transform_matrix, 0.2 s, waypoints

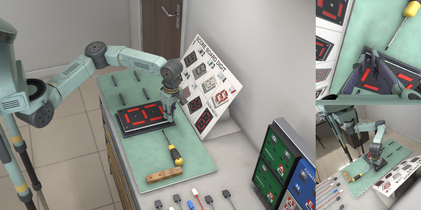R 761 -79 67, 0 1 -100, -92 -40 0, 15. Base. Camera 333 -1082 1115, 26 69 -67, 94 -34 0
matrix: 0.398 -0.917 0.001 0.761 -0.917 -0.398 0.005 -0.079 -0.005 -0.003 -1.000 0.067; gripper: 0.015
base: 0.000 0.000 0.000

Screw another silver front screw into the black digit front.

matrix: 0.814 -0.581 0.004 0.764 -0.581 -0.814 -0.001 -0.078 0.004 -0.001 -1.000 0.067
